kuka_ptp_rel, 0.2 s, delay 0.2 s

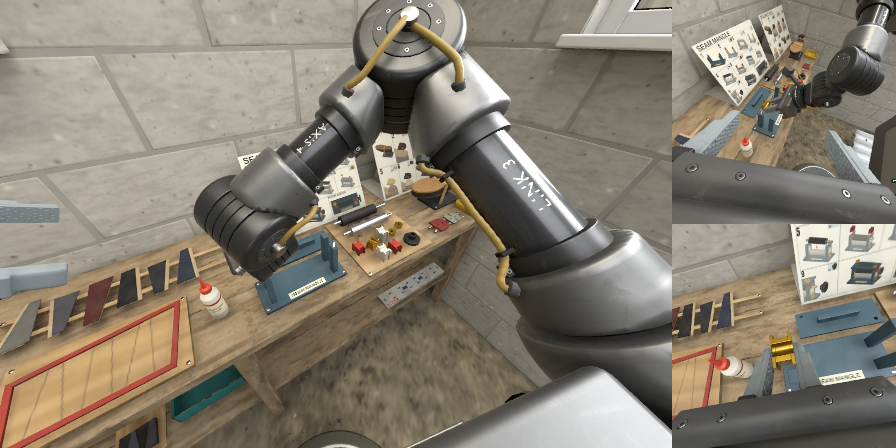R joints 123 -8 -112 118 -68 -25 22, 512 46 1002, 68 18 -71, 26 -97 0, 25. L joints 168 73 -126 142 -34 23 -56, 375 214 1217, 42 -75 -51, -88 -47 -3, 110. Torso joints 672. Base. Head -17 40. Camera 131 -23 1378, 73 -22 -65, -29 -96 0

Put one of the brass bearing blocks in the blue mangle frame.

R: PTP_REL {A1 -0.05, A2 -0.04, A3 -0.02, A4 -0.15, A5 0.04, A6 0.05, A7 -0.14}
R: GRIP(0.0)
L: PTP_REL {A1 -0.04, A2 0.13, A3 -0.06, A4 -0.10, A5 -0.07, A6 0.10, A7 -0.19}
